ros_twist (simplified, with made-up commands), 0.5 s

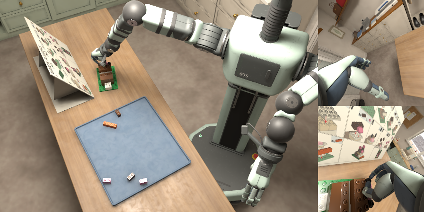R 119 -731 90, 1 0 -100, -16 -99 0, 5, tips 14 26 90, 15 50 91, 6 37 57, -8 34 51. L 571 91 390, 0 0 -100, -100 0 0, 81, tips 13 10 103, 18 -89 104, 3 -89 105, -11 -90 102. Base. Camera 996 -12 1280, -53 -23 -82, -41 91 0

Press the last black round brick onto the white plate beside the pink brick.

right_twist: {linear: {x: 0.001, y: 0.000, z: 0.000}, angular: {x: 0.00, y: 0.00, z: 0.00}}
right_gripper: {position: 0.008}
right_thumb: {thumb_x: 0.000, thumb_y: -0.009, thumb_z: 0.001}
right_index: {index_x: 0.000, index_y: 0.011, index_z: 0.002}
right_middle: {middle_x: 0.000, middle_y: 0.000, middle_z: 0.000}
right_ring: {ring_x: 0.000, ring_y: 0.000, ring_z: 0.000}
left_twist: {linear: {x: 0.000, y: 0.000, z: 0.000}, angular: {x: 0.00, y: 0.00, z: 0.00}}
left_gripper: {position: 0.081}
left_thumb: {thumb_x: 0.000, thumb_y: 0.000, thumb_z: 0.000}
left_index: {index_x: 0.000, index_y: 0.000, index_z: 0.000}
left_middle: {middle_x: 0.000, middle_y: 0.000, middle_z: 0.000}
left_ring: {ring_x: 0.000, ring_y: 0.000, ring_z: 0.000}
cmd_vel: {linear: {x: 0.000, y: 0.000}, angular: {z: 0.000}}
